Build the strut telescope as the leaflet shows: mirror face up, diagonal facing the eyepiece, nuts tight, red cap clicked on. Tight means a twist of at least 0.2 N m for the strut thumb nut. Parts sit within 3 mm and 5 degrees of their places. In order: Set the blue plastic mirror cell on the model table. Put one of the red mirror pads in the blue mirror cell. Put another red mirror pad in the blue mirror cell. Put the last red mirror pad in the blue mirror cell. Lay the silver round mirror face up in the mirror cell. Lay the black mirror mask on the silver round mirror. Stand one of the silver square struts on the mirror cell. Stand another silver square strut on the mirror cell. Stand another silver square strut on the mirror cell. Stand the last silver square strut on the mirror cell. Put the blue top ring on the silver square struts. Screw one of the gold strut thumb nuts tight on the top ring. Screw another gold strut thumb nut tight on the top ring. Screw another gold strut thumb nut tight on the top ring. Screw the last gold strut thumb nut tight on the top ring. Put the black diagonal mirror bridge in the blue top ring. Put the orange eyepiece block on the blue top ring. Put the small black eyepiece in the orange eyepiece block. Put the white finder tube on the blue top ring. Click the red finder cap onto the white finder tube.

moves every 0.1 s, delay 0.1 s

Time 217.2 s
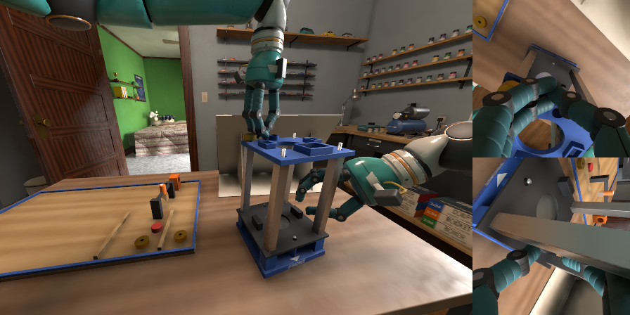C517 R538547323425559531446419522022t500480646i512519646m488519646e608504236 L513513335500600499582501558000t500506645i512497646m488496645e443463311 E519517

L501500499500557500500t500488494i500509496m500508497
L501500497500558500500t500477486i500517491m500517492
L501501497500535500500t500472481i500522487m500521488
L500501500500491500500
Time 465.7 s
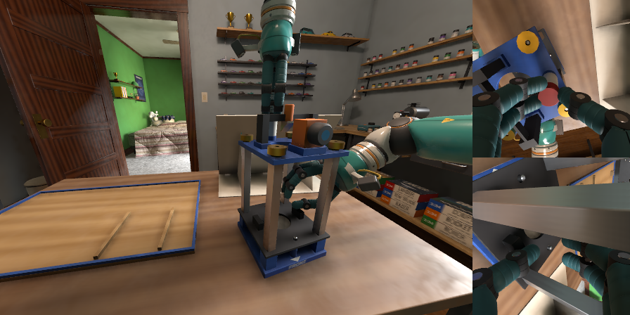C517 R531546327419558505442419503023t500479645i512519646m488519646e593503251 L517503334500600499520501598013t500515645i512488645m488483646e449440305 E519517

Lt500502500i500498500m500498500
Lt500502499i500497499m500497499
Rt500498501 Lt500503500i500497500m500496500
Lt500503500i500497500
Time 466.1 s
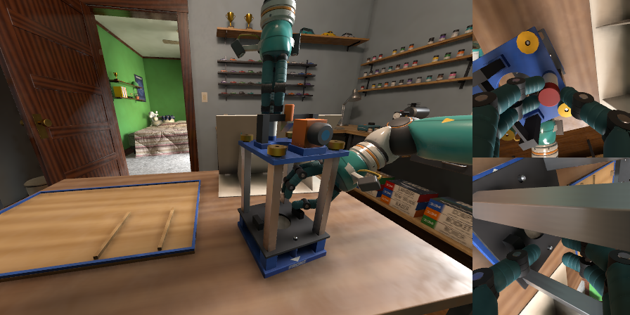C517 R531546327419558505442419503022t500480645i512519646m488519646e593503251 L517503334500600499520501598019t500518645i512485645m488480646e449440305 E519517

Rt500498501 Lt500502500i500497500m500498500
R500500500 L500498500t500502500i500496500m500500501
R500496500 L500491500t500502500i500496500
R501491500 L499482500i500497501
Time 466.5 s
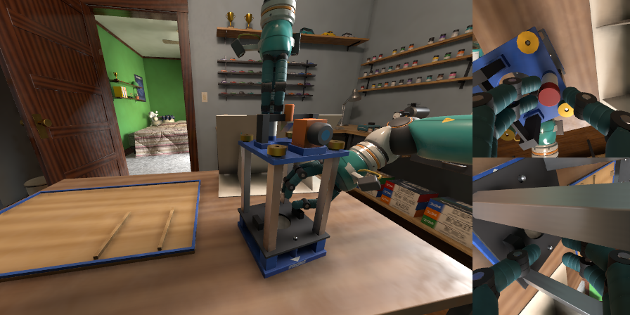C517 R531546327419558505442419503022t500480646i512519646m488519646e593503251 L517502334500600499520501598024t500521645i512481645m488478647e449440305 E519517

R504488500t500500499 L493478496t500502501i500498501
R510490500t500501499 L484479491
R518494499 L472482485m500499499
R526496499t500501500 L462484479m500499500
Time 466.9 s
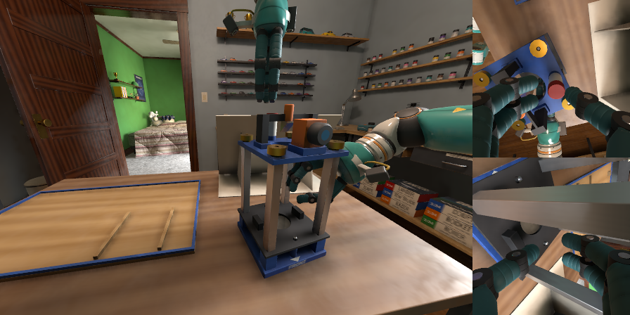C517 R534542327419558505442419503023t500479645i512519646m488519646e594501251 L512493332500600500520500598028t500523646i512478646m488479647e445435303 E519517

R530497499 L456487475
R530497499 L456490474
R531496498 L456496475
R531494498 L458501477
